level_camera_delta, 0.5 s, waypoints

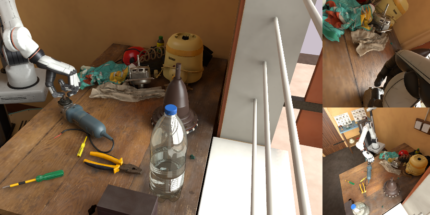R -375 683 1054, 10 96 -27, 93 0 37, 0, tips 25 53 154, 26 81 157, 9 61 103, -14 56 92, -31 56 84. Base. Camera 1511, 2 56 83, 100 -3 0

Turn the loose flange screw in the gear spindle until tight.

R499502500501501500500t500500500i500499500m500501502r500501502l500500500 B500500500
